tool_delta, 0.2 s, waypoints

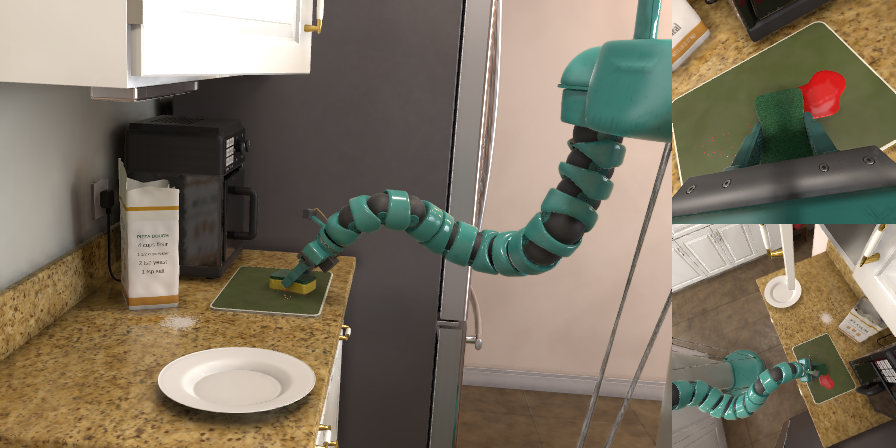R -74 515 1702, -60 75 26, 39 0 92, 52. Camera 545, 1 22 98, 100 -5 0

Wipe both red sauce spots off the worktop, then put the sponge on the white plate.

R518527498500500500499
